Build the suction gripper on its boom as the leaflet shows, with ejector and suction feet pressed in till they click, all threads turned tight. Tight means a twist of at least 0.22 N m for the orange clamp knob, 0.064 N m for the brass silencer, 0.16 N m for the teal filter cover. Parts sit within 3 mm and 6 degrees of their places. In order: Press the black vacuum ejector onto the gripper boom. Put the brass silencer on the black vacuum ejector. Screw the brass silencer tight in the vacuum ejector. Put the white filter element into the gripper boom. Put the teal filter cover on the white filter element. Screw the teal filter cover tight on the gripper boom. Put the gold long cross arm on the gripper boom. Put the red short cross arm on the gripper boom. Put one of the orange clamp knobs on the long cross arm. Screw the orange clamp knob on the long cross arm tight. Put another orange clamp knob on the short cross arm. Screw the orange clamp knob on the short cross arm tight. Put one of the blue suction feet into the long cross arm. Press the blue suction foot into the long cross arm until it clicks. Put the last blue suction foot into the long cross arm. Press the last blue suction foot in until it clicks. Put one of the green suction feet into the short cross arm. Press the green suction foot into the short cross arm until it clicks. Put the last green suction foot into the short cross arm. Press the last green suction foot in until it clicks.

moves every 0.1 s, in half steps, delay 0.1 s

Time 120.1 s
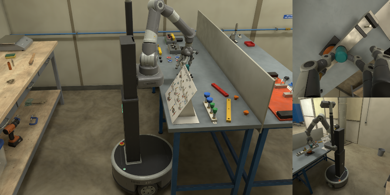C531 R585728769499600500427499432033t500470675i530594676m500527677r470600674e515596738

Rr500495502
R502498498500508498500e493502505
R502498498500524498500e490504510
R500498500500538500500
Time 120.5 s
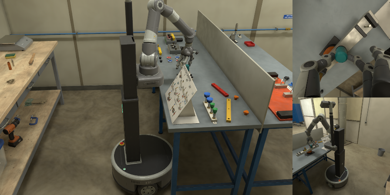C531 R585728769500600500425500434033t500470675i530594676m500527677r470595676e515597739

R500498500502530500500
hold
hold
Rt500516494m500475491
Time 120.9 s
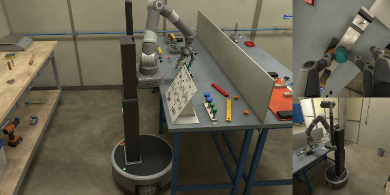C531 R585728769500600500416500446033t500470675i530594676m500527677r470594676e513597740

Rt500509499i500499500m500481495
Rt500483508i500498501m500510506r500498501
Rt500454506i500497501m500532507r500497501
Rt500442500i500497502m500558501r500497502
R500502502t500452494i500498501m500550496
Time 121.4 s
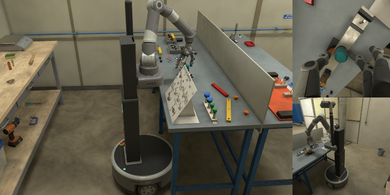C531 R585728769500600500415500447079t500445683i530592677m500547685r470592677e513597740

Rt500475494m500528495
Rt500488495m500513495r500499500
Rt500493497
R500496500t500501498i500496500m500500498r500495500
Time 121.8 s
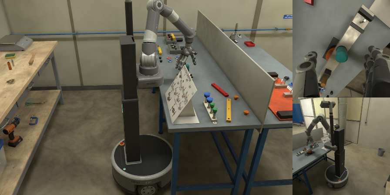C531 R585728769500600500415500447152t500410677i530591678m500587679r470591678e513597740

R500474500t500510499i500488500m500490499r500488500
R501454494500498500500i500488500m500488500r500488500
R514456470500484500500t500510499i500489499m500489499r500489499
R531472443500468500500t500508500i500489500m500488500r500489500
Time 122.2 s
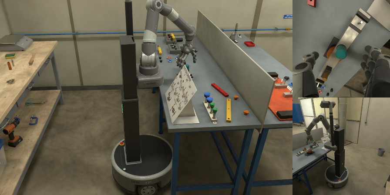C531 R585721768500600501416501445136t500418676i530578678m500578678r470578678e512595736

R543498421500454502500t500507500i500488500m500488500r500489500
R550518406498446502500t500506500i500488500m500487500r500488500
R553524400498442500500t500507499i500488500m500488500r500489500
R554524398500442500500t500508499i500488500m500488500r500488500
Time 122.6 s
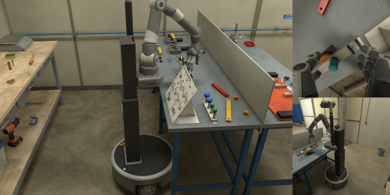C531 R597722747500600500446500416110t500427676i530562678m500561678r470562678e521594729

R552524398500444500500t500509499i500488500m500488500r500488500
R554526398500444498500t500510500i500488500m500488500r500488500
R553528400498442498500t500510500i500488500m500488500r500488500
R553526400498444500500t500511500i500488500m500488500r500488500
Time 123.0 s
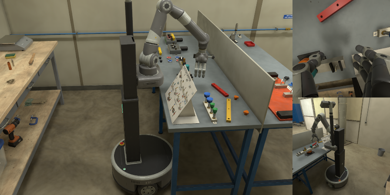C531 R609728725500600500488500401085t500438676i530548678m500546678r470548678e533596725

R553526400500444500500t500511500i500488500m500488500r500488500
R551528400500444498500t500511500i500488500m500489500r500488500
R551528400500446498500t500512500i500495500m500495500r500495500
R551528402500446498500t500512500i500495500m500496500r500495500
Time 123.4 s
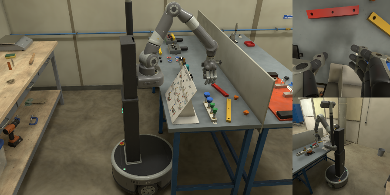C531 R619734705499600500525500403063t500449676i530535678m500534678r470536678e544599720

R553530402500446498500t500512500
R553530400498448498500t500512500
R551530400498448498500t500504499i500497499m500497499r500496499
R551530402500446498500t500502500i500499500m500499500r500499500
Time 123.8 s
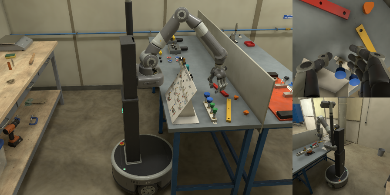C531 R632741680500600500566500425046t500463676i530532678m500532678r470532678e562608706

R551530402500446498500t500503500i500498500m500499500r500498500
R551530402500448498500t500510498i500496499m500496499r500496499
R550528406498450498500t500501500i500501500m500500501r500500499
R545528415498454498500t500501500m500502500r500502500
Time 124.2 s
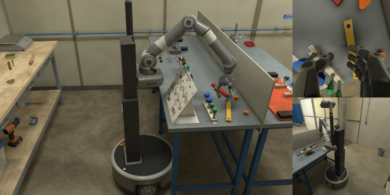C531 R642747661499600501588501453039t500467675i530529677m500529677r470529677e571616695

R532526439500468498500t500498501m500503501
R519522465500480498500
R508512487
R502502498
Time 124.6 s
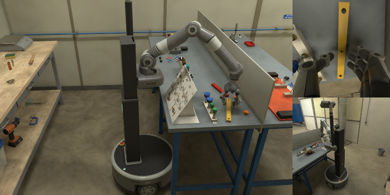C531 R649753649500600501596500474043t500466676i530532678m500532678r470532678e577625683

R500500500498500500500
hold
hold
hold
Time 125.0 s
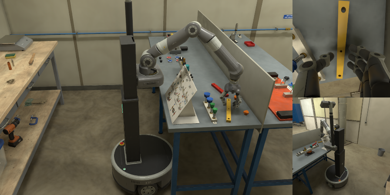C531 R649753649500600500596500474043t500465676i530532678m500532678r470532678e577625684

hold
R500500502
R498500502
hold
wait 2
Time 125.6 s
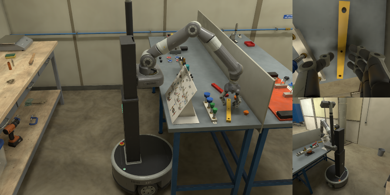C531 R648753650500600500596500474043t500465676i530532678m500532678r470532678e577624684

R500520502500500498500
R500542502499500494500
R500548500497500493500
R500538500499500494500t500504500i500496500m500495500r500497500
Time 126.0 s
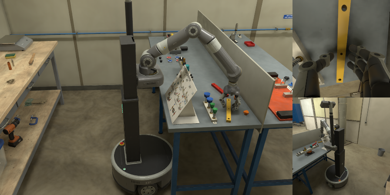C531 R649759650503600499596497474043t500466676i530532678m500532678r470532678e578626683

R500522500t500512500i500489500m500487500r500489500
Ri500489500r500489500
Rt500503499i500499500m500498499r500499500
Rt500510496i500496498m500495497r500497498
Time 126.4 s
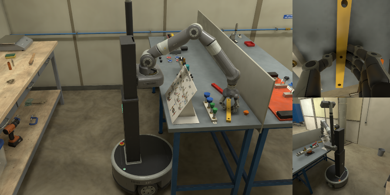C531 R649763650505600499596495474027t500473676i530524678m500523679r470524678e579628682

Rt500520491i500491496m500490495r500491496
Rt500526489i500486495m500485495r500487496
hold
Rt500525489i500486495m500485495r500487496
hold
hold
R500496500
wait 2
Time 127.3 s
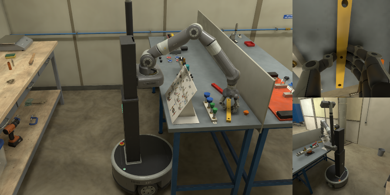C531 R649763650505600499596495474024t500476674i530523677m500523677r470523677e579628682

R500472500
R500448502
R497434506498502500500
R493432513
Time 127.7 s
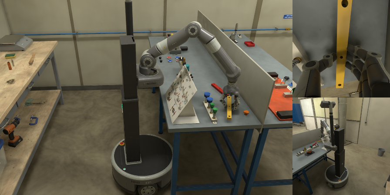C531 R649756650505600499596495474024t500476674i530523677m500523677r470523677e577625683

R488432532500504500500
R480436553502506500500
R471444578500508502500
R466450595500510502500
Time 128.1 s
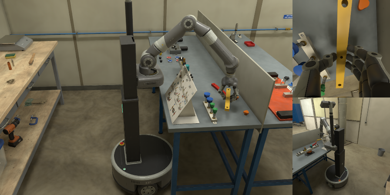C531 R644741661505600499595495469024t500476674i530523677m500523677r470523677e567613692

R464452605500512502500
R462450605500512500500
R462452605502512500500
R462452607502512502500
